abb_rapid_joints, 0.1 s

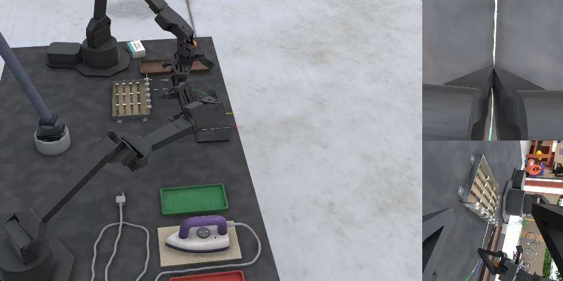R joints 43 63 28 67 99 -8, 346 45 124, -74 55 -39, -34 19 92, 66. L joints 30 14 111 7 63 34, 350 276 33, -17 -3 -99, -13 99 -1, 0. Camera 511 -1285 1122, -2 76 -64, 100 4 2
T_ROB_R: MoveAbsJ [42.7,63.3,28.0,66.7,99.4,-8.3], vmax, fine, tool0;
T_ROB_R: g_MoveTo 66.0;
T_ROB_L: MoveAbsJ [30.2,13.6,111.3,7.0,62.8,33.9], vmax, fine, tool0;
T_ROB_L: g_MoveTo 0.0;

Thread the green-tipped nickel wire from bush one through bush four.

T_ROB_L: MoveAbsJ [30.4,13.3,111.8,7.0,62.6,34.1], vmax, fine, tool0;
